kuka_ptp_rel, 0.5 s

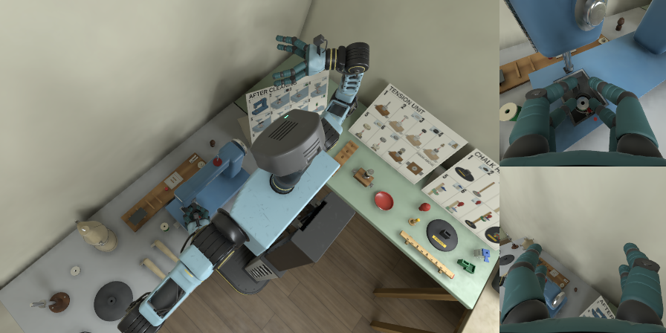R joints 13 61 65 141 -65 89 -78, 303 -266 614, 78 56 -28, 61 -79 10, 112, tips 19 -66 131, 19 66 131, -19 66 131, -19 -66 131. L joints -1 74 -82 133 118 44 9, 255 153 86, 70 -42 -58, -51 -86 0, 14, tips 19 15 131, 19 -15 131, -19 -16 131, -19 16 131. Torso joints 806. Base. Camera -2 308 1290, 18 -35 -92, -73 -68 12

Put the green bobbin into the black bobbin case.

L: PTP_REL {A1 0.01, A2 -0.10, A3 0.01, A4 0.06, A5 0.14, A6 0.07, A7 -0.21}
L: SET_middle({middle_x 0.0, middle_y 0.9, middle_z -0.1})
L: SET_ring({ring_x 0.0, ring_y -1.0, ring_z -0.5})
